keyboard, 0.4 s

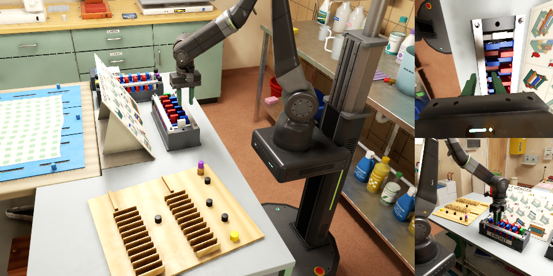R -68 655 1192, 0 100 0, -94 0 -33, 34. Base. Camera 1630, 2 57 82, 100 -3 0

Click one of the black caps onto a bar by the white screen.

> d23 s105 e1
